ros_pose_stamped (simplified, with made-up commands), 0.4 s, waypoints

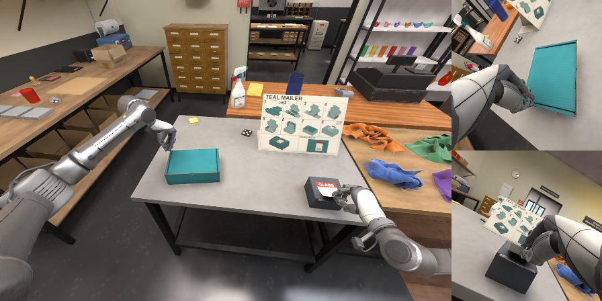R 512 -379 116, 64 13 -75, 77 -5 64, 0, tips 17 42 134, 25 54 135, 6 55 135, -11 51 130. L 712 293 141, -13 12 -98, -72 68 18, 0, tips 17 -44 134, 25 -55 135, 7 -54 135, -11 -55 131. Base. Head 3 42. Camera 139 3 665, 73 4 -68, 5 -100 0
right_pose: {position: {x: 0.5122, y: -0.3794, z: 0.1162}, orientation: {x: 0.663, y: 0.662, z: 0.293, w: 0.192}}
right_gripper: {position: 0.0000}
right_thumb: {thumb_x: 0.0173, thumb_y: 0.0424, thumb_z: 0.1336}
right_index: {index_x: 0.0247, index_y: 0.0540, index_z: 0.1348}
right_middle: {middle_x: 0.0061, middle_y: 0.0548, middle_z: 0.1350}
right_ring: {ring_x: -0.0107, ring_y: 0.0506, ring_z: 0.1299}
left_pose: {position: {x: 0.7124, y: 0.2929, z: 0.1411}, orientation: {x: 0.394, y: -0.915, z: -0.081, w: 0.036}}
left_gripper: {position: 0.0000}
left_thumb: {thumb_x: 0.0175, thumb_y: -0.0442, thumb_z: 0.1343}
left_index: {index_x: 0.0252, index_y: -0.0549, index_z: 0.1353}
left_middle: {middle_x: 0.0067, middle_y: -0.0541, middle_z: 0.1351}
left_ring: {ring_x: -0.0110, ring_y: -0.0555, ring_z: 0.1308}
base: {forward: 0.0000, left: 0.0000, turn_left: 0.000}
head: {pan: 0.051, tilt: 0.740}

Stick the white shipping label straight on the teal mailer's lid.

right_pose: {position: {x: 0.5281, y: -0.3799, z: 0.1559}, orientation: {x: 0.663, y: 0.662, z: 0.293, w: 0.192}}
right_thumb: {thumb_x: 0.0168, thumb_y: 0.0564, thumb_z: 0.1286}
right_index: {index_x: 0.0229, index_y: 0.0462, index_z: 0.1315}
right_middle: {middle_x: 0.0058, middle_y: 0.0499, middle_z: 0.1326}
right_ring: {ring_x: -0.0115, ring_y: 0.0505, ring_z: 0.1299}
left_pose: {position: {x: 0.7123, y: 0.2929, z: 0.1412}, orientation: {x: 0.394, y: -0.915, z: -0.081, w: 0.036}}
left_thumb: {thumb_x: 0.0174, thumb_y: -0.0477, thumb_z: 0.1327}
left_index: {index_x: 0.0239, index_y: -0.0525, index_z: 0.1344}
left_middle: {middle_x: 0.0063, middle_y: -0.0527, middle_z: 0.1340}
left_ring: {ring_x: -0.0110, ring_y: -0.0554, ring_z: 0.1309}
